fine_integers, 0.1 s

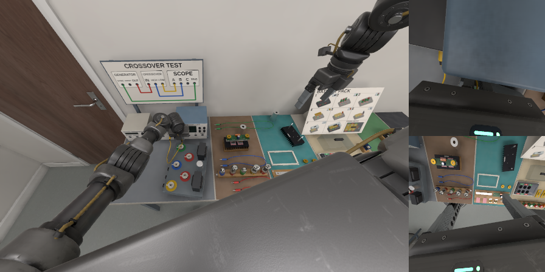R 345 -528 1286, 0 0 -100, 0 -100 0, 110. L 615 -54 910, 20 -7 -98, -31 -95 0, 10. Base. Camera 114 -23 1620, 54 -20 -82, -34 -94 0
34504,-52763,128565,31409,1,36,11000,61485,-5444,90972,30499,-4830,3190,1036,0,0,0

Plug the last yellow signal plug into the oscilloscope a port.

34385,-52712,128624,31402,1,56,11000,62191,-5608,90964,30530,-4835,3058,47,4,0,-3
